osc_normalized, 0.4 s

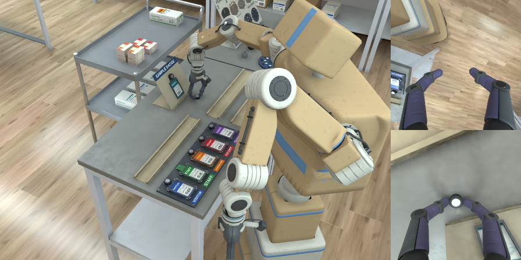R 281 -667 17, 0 0 -100, 83 55 0, 26, tips 0 -21 147, 0 21 147. L 324 332 226, 0 0 -100, 22 98 0, 53, tips 0 35 146, 0 -35 147. Base. Camera 492 925 1204, -9 -74 -66, -99 13 0

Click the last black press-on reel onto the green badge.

[0.000, 0.000, 0.000, 0.000, 0.000, 0.000, 0.84, 0.000, 0.048, -0.022, 0.000, -0.067, -0.028, 0.001, -0.003, 0.000, 0.000, 0.000, 0.000, 0.16, 0.000, 0.000, 0.000, 0.000, 0.000, 0.000, 0.000, 0.000, 0.000]
